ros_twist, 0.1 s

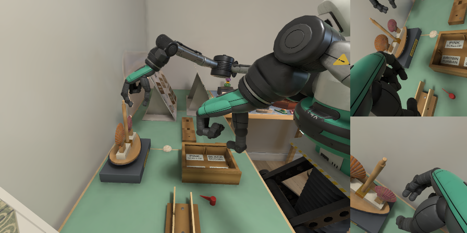R 658 -139 202, 0 2 -100, 99 10 0, 34, tips 15 22 125, 23 71 126, 7 72 125, -10 40 65, -21 39 58. L 423 127 210, 0 0 -100, -71 70 0, 21, tips 16 -21 107, 17 -71 107, 6 -44 74, -10 -40 66, -21 -39 59. Camera 510 427 406, 2 -91 -41, -100 -3 3

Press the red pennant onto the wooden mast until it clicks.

right_twist: {linear: {x: -0.128, y: -0.167, z: 0.108}, angular: {x: -0.02, y: -0.02, z: 0.04}}
right_gripper: {position: 0.035}
right_thumb: {thumb_x: 0.000, thumb_y: 0.000, thumb_z: 0.000}
right_index: {index_x: 0.000, index_y: 0.000, index_z: 0.000}
right_middle: {middle_x: 0.000, middle_y: 0.000, middle_z: 0.000}
right_ring: {ring_x: 0.000, ring_y: 0.000, ring_z: 0.000}
right_little: {little_x: 0.000, little_y: 0.000, little_z: 0.000}
left_twist: {linear: {x: -0.016, y: -0.020, z: -0.089}, angular: {x: 0.02, y: -0.01, z: -0.72}}
left_gripper: {position: 0.019}
left_thumb: {thumb_x: 0.000, thumb_y: -0.026, thumb_z: -0.014}
left_index: {index_x: -0.001, index_y: 0.029, index_z: -0.014}
left_middle: {middle_x: 0.000, middle_y: 0.000, middle_z: -0.017}
left_ring: {ring_x: 0.000, ring_y: 0.000, ring_z: 0.000}
left_little: {little_x: -0.002, little_y: 0.000, little_z: -0.009}
